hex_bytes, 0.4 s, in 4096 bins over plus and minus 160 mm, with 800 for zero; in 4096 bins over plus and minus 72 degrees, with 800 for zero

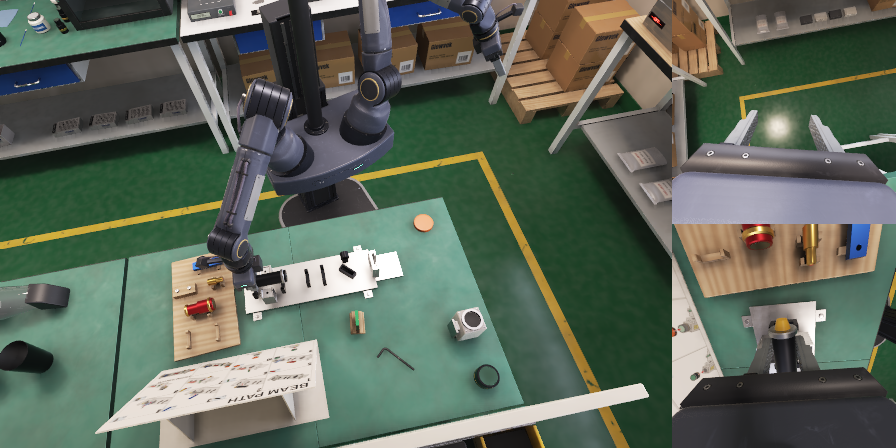R -285 957 377, 0 100 -1, -19 1 98, 33. L 454 794 1007, 54 84 3, -6 8 -99, 74. Base. Camera 1049, -5 87 49, 100 6 0

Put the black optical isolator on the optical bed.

7E680A853800800800FF280080080080080080053C800800800
